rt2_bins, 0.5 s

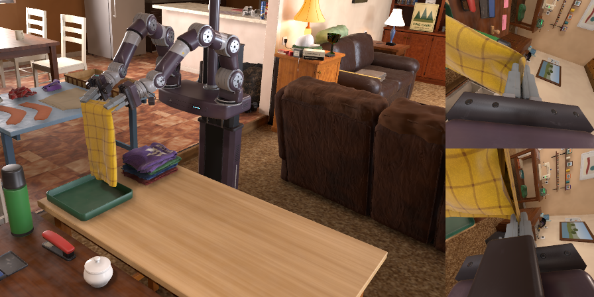R 672 -59 1192, 91 21 -35, 36 -1 93, 6. L 669 72 1196, 92 -18 -34, 35 -1 94, 7. Base. Camera 1645 1264 1711, -75 -52 -40, -59 81 5

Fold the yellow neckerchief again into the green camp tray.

0 128 129 128 128 128 128 254 128 129 128 128 128 128 237 131 121 128
